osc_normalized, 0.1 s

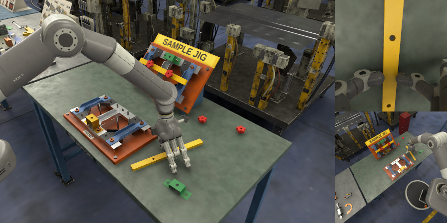R 517 -455 8, -9 -12 -99, -64 -76 15, 19, tips 0 -24 158, 30 105 172, 0 18 159, -30 98 175. Base. Camera -210 -727 812, 75 29 -60, 37 -93 1

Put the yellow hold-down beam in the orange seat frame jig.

[0.000, 0.000, 0.025, 0.000, 0.000, 0.000, 0.95, 0.000, 0.000, 0.000, 0.000, 0.000, 0.000, 0.000, 0.000, 0.000, 0.000, 0.000, 0.000, 0.000, 0.000, 0.000]
